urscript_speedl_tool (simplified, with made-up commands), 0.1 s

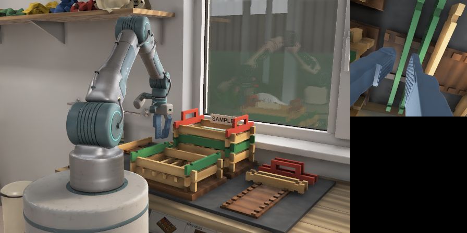R -68 401 1660, -1 100 0, -79 -1 61, 20. Base. Camera 526, 0 18 98, 100 -1 0

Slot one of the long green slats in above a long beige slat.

speedl(in_tool([-0.138, -0.003, 0.106, 0.00, 0.00, 0.00]), a=5)
rq_move(198)
set_base([0.000, 0.000, 0.00])
